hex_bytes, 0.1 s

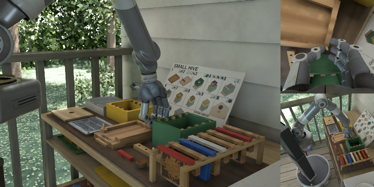R 59 370 1097, 13 98 12, 68 -18 72, 18, tips 0 -21 175, 30 16 177, 0 21 178, -30 15 177. Base. Camera 445, 0 23 97, 100 0 0

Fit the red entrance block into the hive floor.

800800800800800800DC28007E480180081F8078008127FD800827804800800800
